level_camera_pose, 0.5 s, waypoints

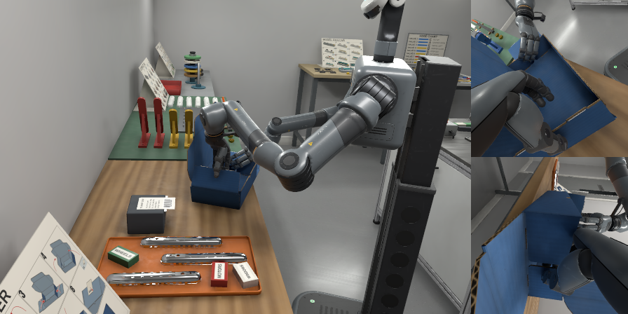R 26 652 1540, -85 52 -5, -7 -20 -98, 0, tips 17 41 122, 25 60 122, 6 56 125, -14 59 121. L -23 572 1284, -6 97 -23, -25 -24 -94, 63, tips 17 -5 123, 27 -84 125, 6 -84 124, -16 -84 121. Base. Camera 693, 2 37 93, 100 -5 0
R507663635415552495493480402000t500500500i500500500m500500500r500500500 L494643571494597477475476406063t500500500i500500500m500500500r500500500 B500500500

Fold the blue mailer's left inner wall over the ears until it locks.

R507665635414550496494481402000t502510496m500492497r500496499 L492637563500600501478501402063r500501500
